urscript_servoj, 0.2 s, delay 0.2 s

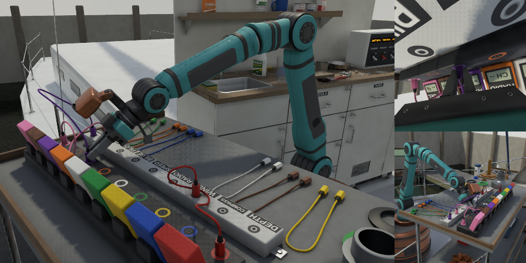R joints 32 14 97 -9 18 10, 813 -483 54, 64 -45 -62, 57 82 -1, 14. Camera 1389 131 436, -83 -42 -37, -46 89 0
servoj([0.5593, 0.2420, 1.6855, -0.1530, 0.3156, 0.1703])
rq_move(222)

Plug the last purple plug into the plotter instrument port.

servoj([0.5580, 0.2414, 1.6864, -0.1669, 0.3097, 0.1813])
rq_move(179)
